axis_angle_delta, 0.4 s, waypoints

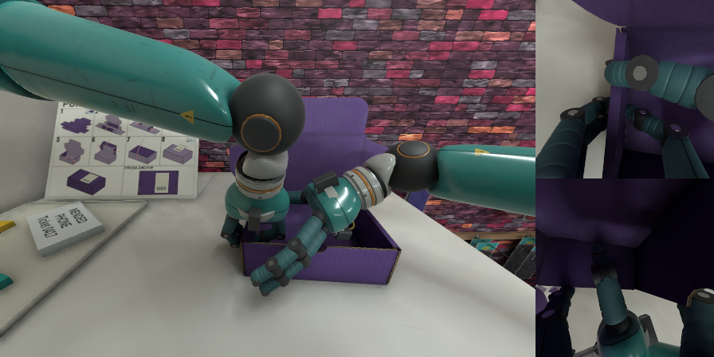R 415 31 70, -14 89 -42, -97 -21 -11, 126, tips 0 -78 144, 12 74 147, -12 74 146. L 454 49 21, 34 13 -93, 3 -99 -13, 3, tips 0 7 142, 12 -13 145, -12 -13 145. Base. Camera 197 6 251, 92 6 -39, 7 -100 0

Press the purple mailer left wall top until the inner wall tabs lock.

right position: 0.1 -2.1 2.3; rotation: -0.54 0.84 -0.07 7.6; gripper: 10.0; thumb: 0.0 1.8 0.2; index: 0.0 -1.8 0.0; middle: 0.0 -1.9 0.0
left position: 0.0 0.2 -0.5; rotation: -0.94 0.25 -0.22 2.7; gripper: 0.7; thumb: 0.0 0.3 0.0; index: 0.0 -0.3 0.0; middle: 0.0 -0.3 0.0
